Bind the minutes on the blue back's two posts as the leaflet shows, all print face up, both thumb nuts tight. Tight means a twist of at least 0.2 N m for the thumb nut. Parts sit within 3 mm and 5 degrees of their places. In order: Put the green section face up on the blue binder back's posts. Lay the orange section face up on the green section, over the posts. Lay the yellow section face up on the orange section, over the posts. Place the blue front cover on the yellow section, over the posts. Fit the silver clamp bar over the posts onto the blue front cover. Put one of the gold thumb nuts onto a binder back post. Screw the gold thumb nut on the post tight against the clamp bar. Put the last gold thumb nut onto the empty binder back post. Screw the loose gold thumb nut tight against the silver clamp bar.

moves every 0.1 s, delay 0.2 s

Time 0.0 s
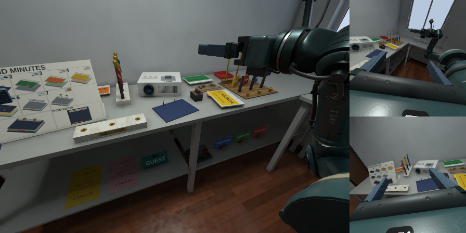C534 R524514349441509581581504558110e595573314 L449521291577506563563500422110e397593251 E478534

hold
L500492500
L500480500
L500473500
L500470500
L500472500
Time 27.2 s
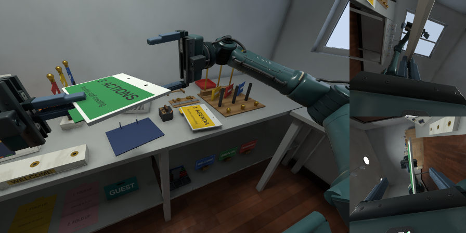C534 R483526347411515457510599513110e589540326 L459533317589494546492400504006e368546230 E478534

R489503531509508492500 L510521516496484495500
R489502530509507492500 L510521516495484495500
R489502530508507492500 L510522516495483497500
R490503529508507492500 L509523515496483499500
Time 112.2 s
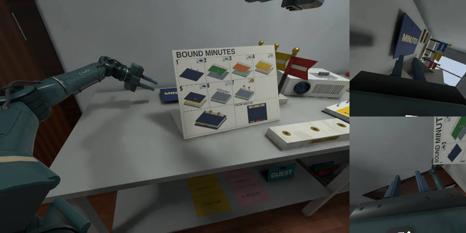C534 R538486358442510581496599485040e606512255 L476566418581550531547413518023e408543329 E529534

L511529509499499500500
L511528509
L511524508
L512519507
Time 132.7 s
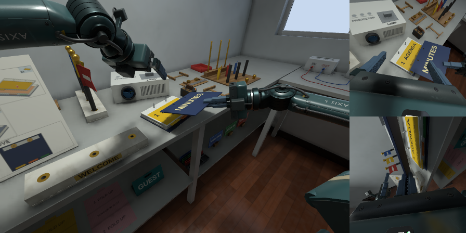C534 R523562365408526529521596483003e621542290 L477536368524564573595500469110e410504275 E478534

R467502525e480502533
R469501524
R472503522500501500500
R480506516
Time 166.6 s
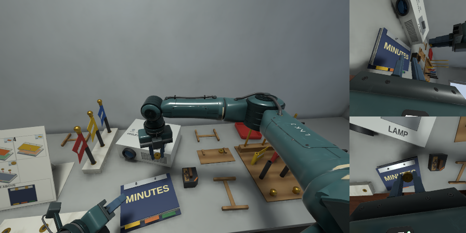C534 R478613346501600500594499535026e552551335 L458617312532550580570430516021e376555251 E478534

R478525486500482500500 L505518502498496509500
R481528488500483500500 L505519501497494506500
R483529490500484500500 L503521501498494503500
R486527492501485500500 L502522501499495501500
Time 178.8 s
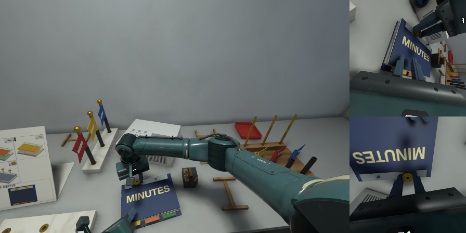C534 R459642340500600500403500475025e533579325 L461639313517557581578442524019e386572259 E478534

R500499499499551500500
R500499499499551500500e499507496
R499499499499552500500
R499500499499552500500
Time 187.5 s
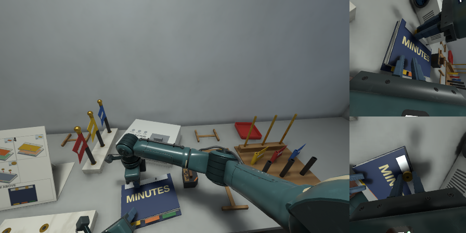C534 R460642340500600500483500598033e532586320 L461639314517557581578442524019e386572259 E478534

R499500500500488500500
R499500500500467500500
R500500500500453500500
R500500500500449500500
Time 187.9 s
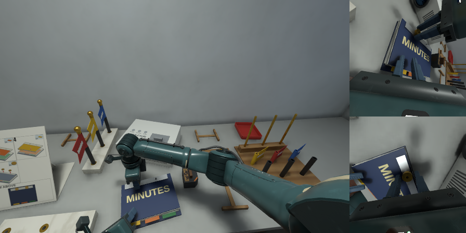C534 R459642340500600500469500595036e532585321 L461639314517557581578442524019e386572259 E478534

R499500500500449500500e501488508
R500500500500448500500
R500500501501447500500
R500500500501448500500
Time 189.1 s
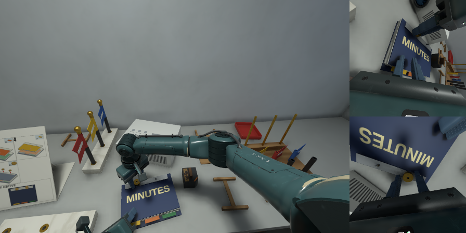C534 R460642340500600500445500417036e533575327 L461639314517557581578442524019e386572259 E478534

R500501500500449500500
R500501500501448500500
R500500500501448500500e499491504
R500500500501448500500
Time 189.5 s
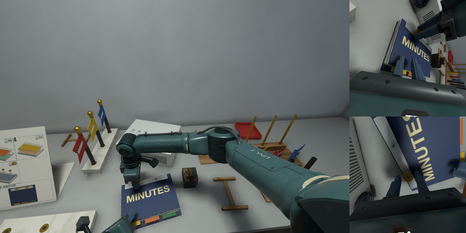C534 R460642340500600500530500405036e533572328 L461639314517557581578442524019e386572259 E478534

R500500501501449500500
R499500500500449499500
R499500500500448499500
R500500500500448500500e499493502
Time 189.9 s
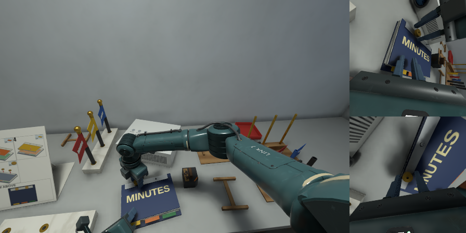C534 R460642340500600500589500454036e532569329 L461639314517557581578442524020e386572259 E478534

R500500500501448500500
R500500501501448500500
R499501500500449500500
R500501500500449500500
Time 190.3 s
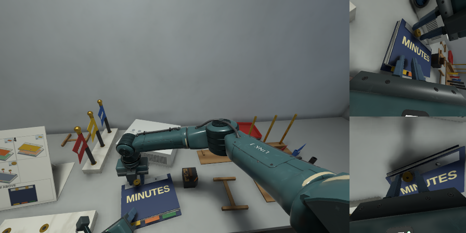C534 R460642340500600500595500530036e531566330 L461639314517557581578442524019e386572259 E478534

R500500500500460500500e499494502
R500500501500481500500
hold
hold
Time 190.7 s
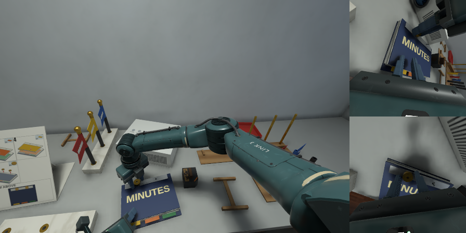C534 R460642340500600500558500582036e531564330 L461639314517557581578442524019e386572259 E478534

R500501500500500500464
hold
hold
hold
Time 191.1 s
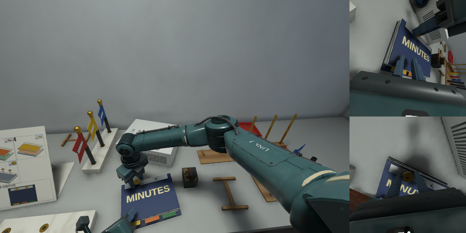C534 R460642340500600500557500582029e531565330 L461639314517557581578442524019e386572259 E478534

R500501500500504500500
R500501500500522500500
R500501500500542500500
R500501500499550500500
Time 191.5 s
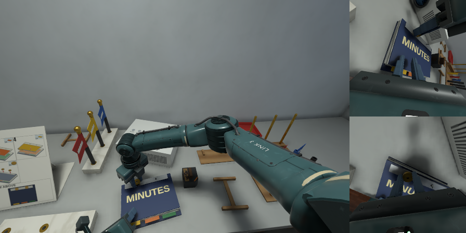C534 R460642340500600500562500579024e531565330 L461639314517557581578442524019e386572259 E478534

R500501500499552500500
R500501500499552500500e501503499
R500501500499552501500
R500501500499551501500
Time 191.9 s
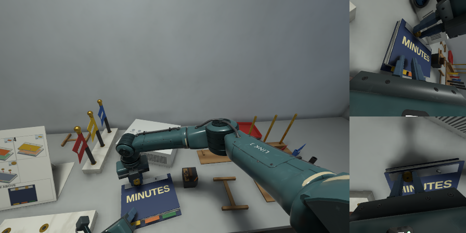C534 R460642340500600500599500515024e531567330 L461639314517557581578442524019e386572259 E478534

R500501500499552500500
R500501500499552500500
R500501500499552500500e502504498
R500501500499552500500
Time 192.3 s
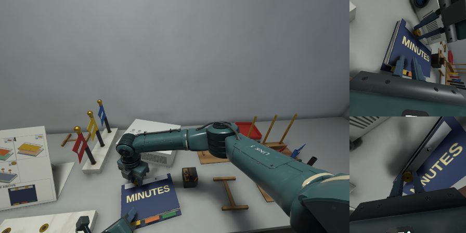C534 R460642340500600500581500441024e532570329 L461639314517557581578442524019e386572259 E478534

R500501501499552500500
R500501501499552501500
R500501501499552501500e501504499
R500501501499551500500
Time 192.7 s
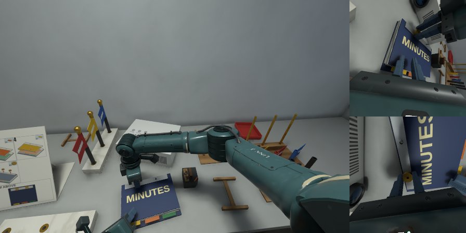C534 R460642340500600500515500401024e533573328 L461639314517557581578442524019e386572259 E478534

R500501501499551500500
R500501501499552500500
R500501501499553501500
R500501501499552501500
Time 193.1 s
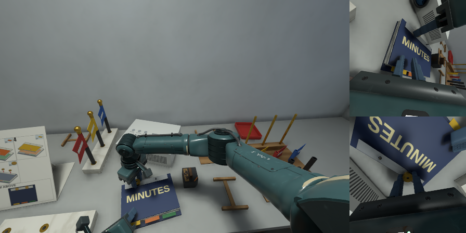C534 R460642340500600500441500419024e533575327 L461639314517557581578442524019e386572259 E478534

R500501501499552500500e501506497
R500501501499552500500
R500501501500552500500
R501501501500551500500
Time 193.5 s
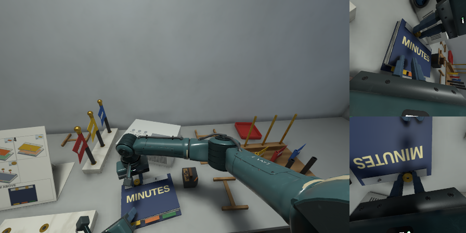C534 R460642340500600500401500485024e533579325 L461639314517556581578442524019e386572259 E478534

R501501501500552500500
R501501501500551500500e500507495
R501501501499551500500
R501501501499552501500
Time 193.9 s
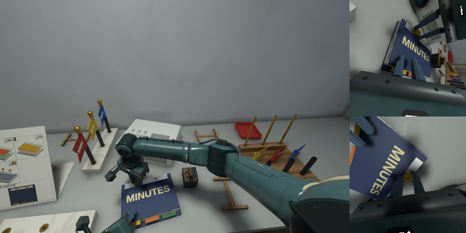C534 R459642340500600500419500559024e532583322 L461639314517557581578442524019e386572259 E478534

R501501501500549500500
R501501501500530500500
L499505499
hold
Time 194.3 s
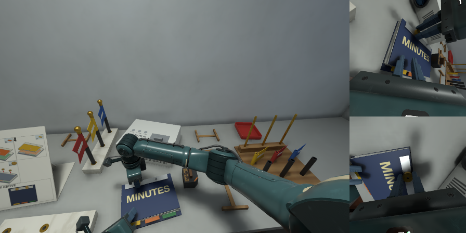C534 R459642340500600500473500596024e532586320 L461639314517557581578442524019e386572259 E478534

hold
R501501501500500499512
hold
hold
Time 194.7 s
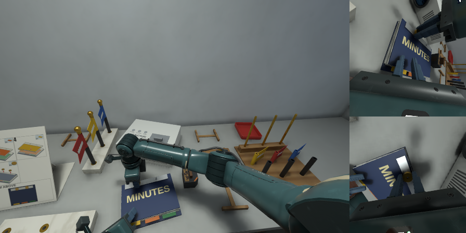C534 R459642340500600500483500598024e532587319 L461639314517556581578442524019e386572259 E478534

hold
R499500500500488500500e502495504
R499500500500467500500
R500500500500453500500
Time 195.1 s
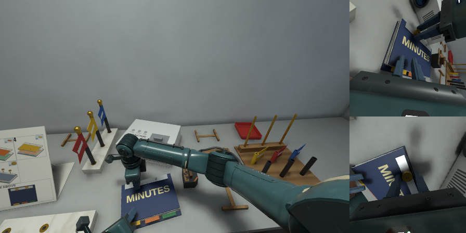C534 R460642340500600500476500597036e532586320 L461639314517556581578442524019e386572259 E478534

R500500500500449500500
R499500500500448500500e502489507
R499500500500449500500
R500500501500449500500
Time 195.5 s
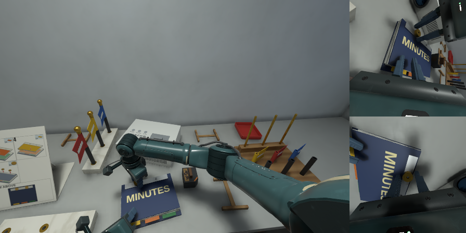C534 R460642340500600500416500554036e533582323 L461639314517557581578442524019e386572259 E478534

R500500501500449500500
R500500500500448500500e501490505
R500500500501448500500
R500500500501448500500
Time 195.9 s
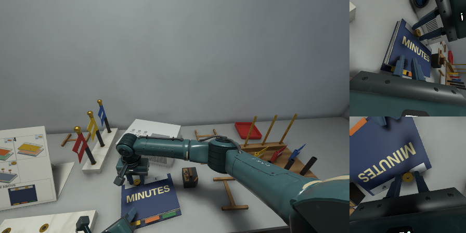C534 R460642340500600500402500479036e533578325 L461639314517557581578442524019e386572259 E478534

R499500500500448500500
R499500500500448500500
R499500500500448500500e500491504
R500500501501448500500
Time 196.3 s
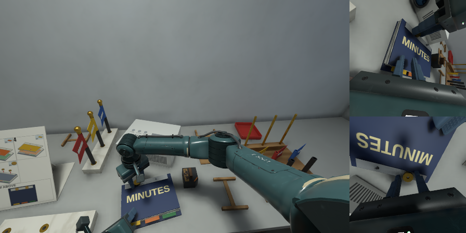C534 R460642340500600500437500422036e533576326 L461639314517557581578442524019e386572259 E478534

R500501501501449500500
R500500500501448499500
R500500500500448499500e498491503
R499500500500449500500
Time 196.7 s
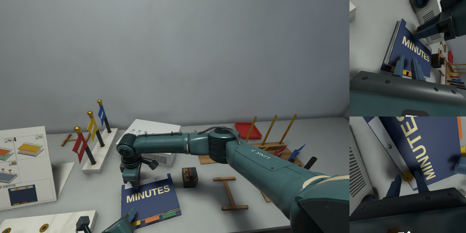C534 R460642340500600500521500402036e533572328 L461639314517557581578442524019e386572259 E478534

R499500500500448500500
R500501500501448500500
R500500500501448500500
R500500500500448500500e498491503
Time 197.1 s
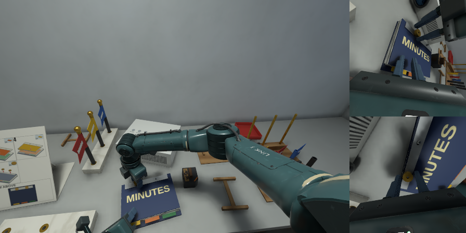C534 R460642340500600500584500445036e532569329 L461639314517557581578442524019e386572259 E478534

R500500501500449500500
R500500501501449500500
R500501500501449500500
R500501500500448500500
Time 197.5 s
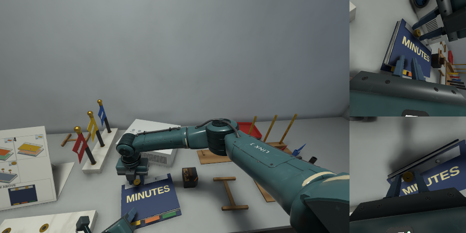C534 R460642340500600500598500521036e532567330 L461639314517557581578442524019e386572259 E478534

R499500500500448500500
R499500500501460500500e499495501
R500500500501481500500
hold
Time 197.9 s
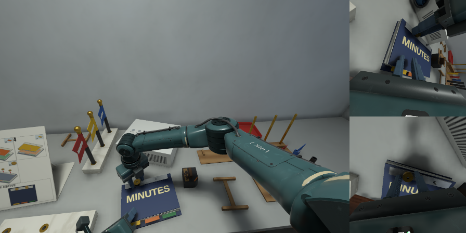C534 R460642340500600500560500580036e531565330 L461639314517557581578442524019e386572259 E478534

hold
hold
R500501500499501500464
R501501500499504500500
R501501500500521500500
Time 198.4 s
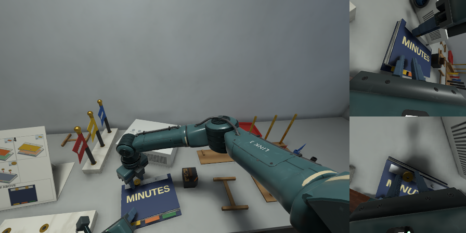C534 R460642340500600500557500582035e531565330 L461639314517557581578442524019e386572259 E478534

R500501501500541500500
R500501501499550500500e500503499
R500501501499551500500
R500501501499552500500
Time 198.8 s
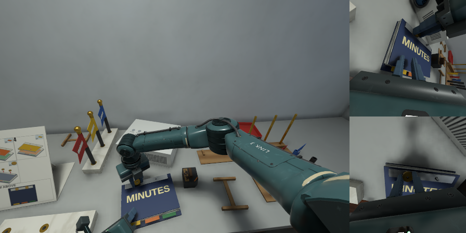C534 R460642340500600500585500552024e532566330 L461639314517557581578442524019e386572259 E478534

R500501501499551500500
R500501501499551500500
R501501501499551500500e502504499
R501501501499551500500
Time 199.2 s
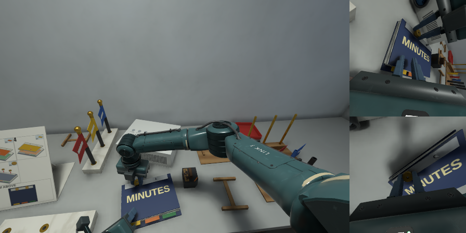C534 R460642340500600500595500468024e532569329 L461639314517556581578442524019e386572259 E478534

R501501501499551500500
R501501501499552500500
R501501501499551500500e500504499
R501501501499551499500
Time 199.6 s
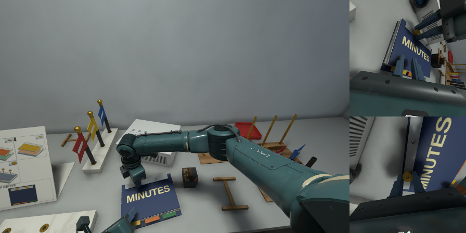C534 R460642340499600500544500410024e533572328 L461639314517556581578442524019e386572259 E478534

R501501500499552499500
R501501500499552500500
R501501500499551500500
R501501500499551500500e501505498
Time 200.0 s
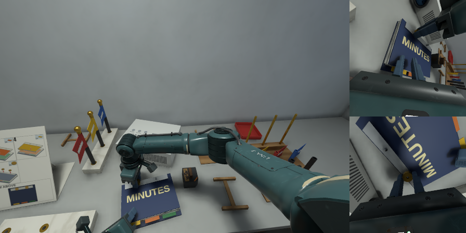C534 R460642340500600501469501405024e533574327 L461639314517556581578442524019e386572259 E478534

R501501500499552500500
R501501500499551501500
R501501500499552501500
R501501500499551501500
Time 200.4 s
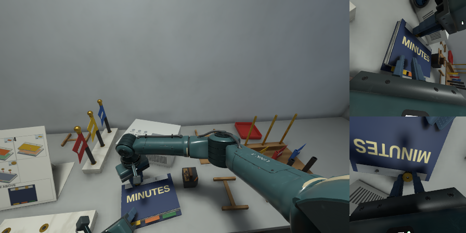C534 R460642340500600501411501454024e533577326 L461639314517556581578442524019e386572259 E478534

R501501500499552501500e501507496
R501501500499553501500
R501501500499552500500
R501501500499553500500
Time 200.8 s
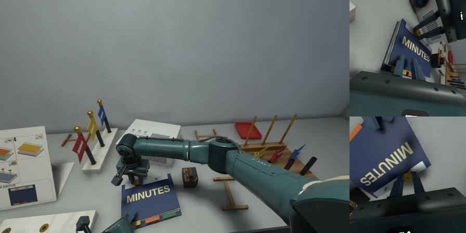C534 R460642340500600501404500528024e533581324 L461639314517557581578442524019e386572259 E478534

R500501500499549500500e500507496
R500501500499531500500
hold
R500501500500503500500
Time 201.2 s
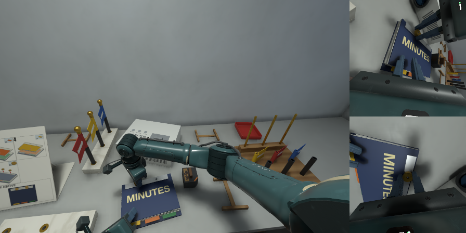C534 R460642340500600500438500579024e533583322 L461639314517556581578442524019e386572259 E478534

hold
hold
R500501500500500500512
hold
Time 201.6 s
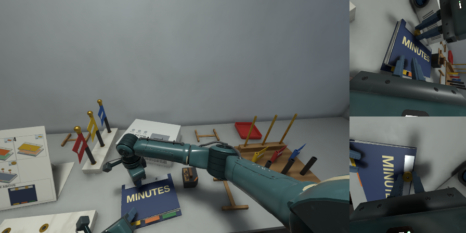C534 R460642340500600500442500581024e533583322 L461639314517557581578442524019e386572259 E478534

hold
hold
R500500500500497500500
R500500500500479500500
